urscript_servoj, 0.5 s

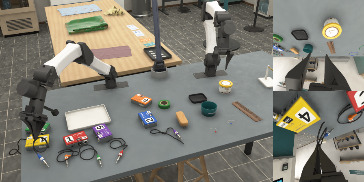R joints -36 49 50 38 82 -9, 559 -642 90, 63 -28 -73, 40 92 0, 3. L joints 7 -35 126 56 84 -9, 267 262 148, 52 -17 -84, 32 95 0, 45. Camera 1529 -363 831, -85 12 -51, 17 99 -4
servoj([-0.6296, 0.8610, 0.8657, 0.6706, 1.4247, -0.1623]) # right
rq_move(246) # right
servoj([0.1264, -0.6046, 2.1967, 0.9833, 1.4621, -0.1648]) # left
rq_move(102) # left

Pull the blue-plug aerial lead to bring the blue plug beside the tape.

servoj([-0.6194, 0.8249, 0.8139, 0.7347, 1.4190, -0.1652]) # right
rq_move(255) # right
